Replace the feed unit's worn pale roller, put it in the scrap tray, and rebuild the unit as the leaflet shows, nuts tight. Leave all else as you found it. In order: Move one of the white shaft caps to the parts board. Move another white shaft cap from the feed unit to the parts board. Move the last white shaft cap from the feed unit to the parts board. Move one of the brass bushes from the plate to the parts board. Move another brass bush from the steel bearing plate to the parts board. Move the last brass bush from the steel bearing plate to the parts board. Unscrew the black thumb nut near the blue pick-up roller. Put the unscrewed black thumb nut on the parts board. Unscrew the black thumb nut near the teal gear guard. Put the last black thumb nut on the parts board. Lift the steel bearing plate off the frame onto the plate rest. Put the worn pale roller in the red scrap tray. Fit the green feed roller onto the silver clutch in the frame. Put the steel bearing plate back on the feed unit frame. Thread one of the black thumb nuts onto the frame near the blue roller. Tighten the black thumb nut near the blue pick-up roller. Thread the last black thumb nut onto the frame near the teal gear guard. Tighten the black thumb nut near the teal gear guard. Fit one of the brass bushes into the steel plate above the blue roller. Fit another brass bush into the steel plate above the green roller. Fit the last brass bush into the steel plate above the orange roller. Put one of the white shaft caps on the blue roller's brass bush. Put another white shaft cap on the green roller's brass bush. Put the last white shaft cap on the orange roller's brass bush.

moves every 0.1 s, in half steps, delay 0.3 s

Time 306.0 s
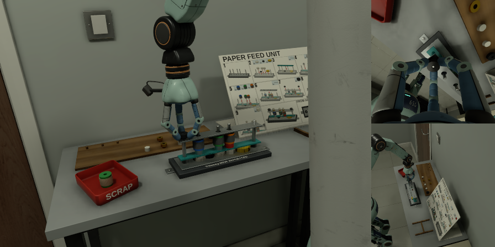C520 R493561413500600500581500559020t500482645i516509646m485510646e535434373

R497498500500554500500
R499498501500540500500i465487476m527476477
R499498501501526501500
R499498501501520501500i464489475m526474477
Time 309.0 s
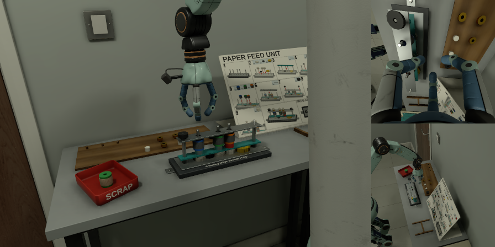C520 R506556439500600499500501600039t500473647i524514647m476514646e541437381

R527548550501394501500
R520558535501398501500
R511554521500418500500
R503540508501444499500
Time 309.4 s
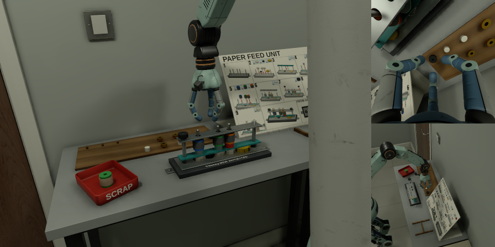C520 R513563454500600499428501569039t500473647i524514647m476514646e542446392

R500522503503470500500
hold
R501500499500498500500
hold
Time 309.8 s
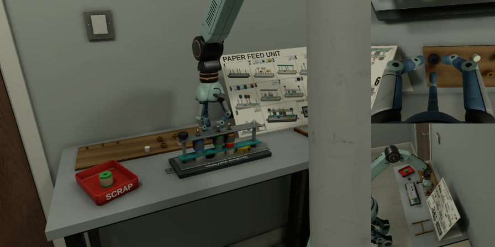C520 R515574458500600499402501522039t500473647i524514647m476514646e541453399

hold
R499512501
R499524501
R497528503
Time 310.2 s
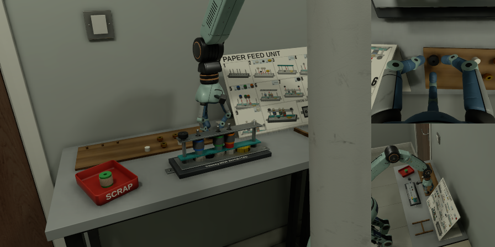C520 R515574458500600499402500519039t500473647i524514647m476514646e541454399

R497524500
R499514499
R500504500
hold
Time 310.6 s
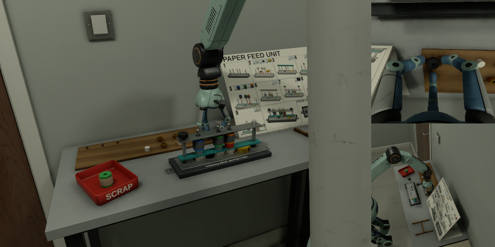C520 R515579458500600499402500520039t500473647i524514647m476514646e540456401

hold
Rt500505500i496498500m503498500
hold
Rt500505500i496497500m504498500
Rt500505500i496497500m504498500
Rt500505500i496497500
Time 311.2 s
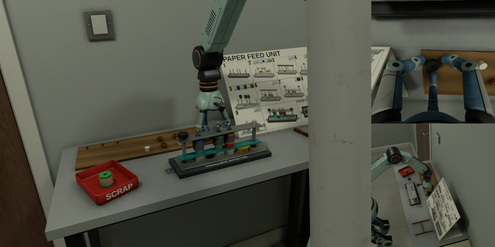C520 R515580458500600500402500520035t500475647i522513647m477513646e540457401

Rt500505500i495498500m504498500
Rt500503500i498499500
R500502500t500503499i496498498m503498499
Rt500507496i490494494m509495495
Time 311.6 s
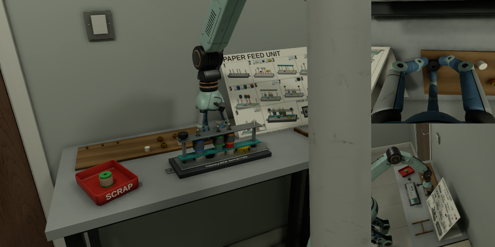C520 R515580458500600500402500520026t500480647i518510647m481511646e540457401

Rt500511494i485491492m514492493
R500492500
R501474501
R503452500501486501500i487492493
R505436494500462500500
